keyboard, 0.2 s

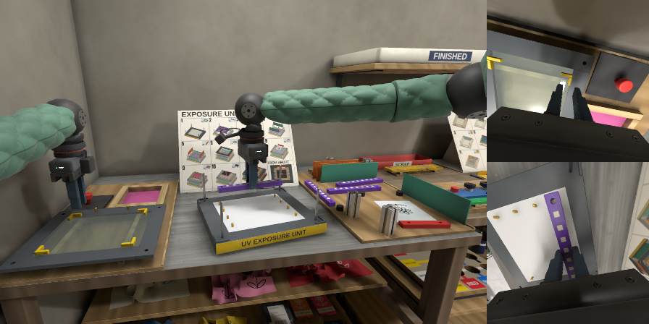R 23 269 710, 1 100 -1, -30 1 95, 19. L -413 280 609, -1 100 0, -17 0 99, 20. Base. Camera 353, 0 28 96, 100 0 0

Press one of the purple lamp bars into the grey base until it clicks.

R> a5 f15 q1 x18 L> d1 r1
